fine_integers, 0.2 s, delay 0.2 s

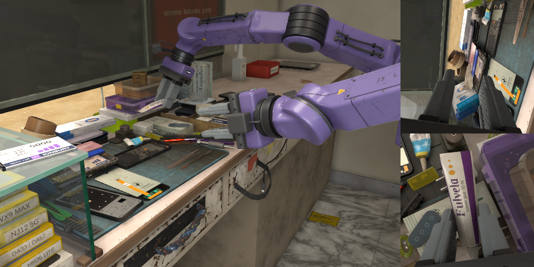R 639 -505 88, 44 6 -90, 45 -88 15, 30. L 607 -100 155, 58 -77 -26, -13 23 -97, 32. Camera 775 547 378, -21 -91 -35, -97 23 0
63922,-50511,8813,29191,7484,6997,2977,60686,-9993,15489,-6677,21118,-16033,3235

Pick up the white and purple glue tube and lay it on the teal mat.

63918,-46684,12583,31368,3520,8378,2002,61041,-10432,15256,-1632,20711,-13422,3235
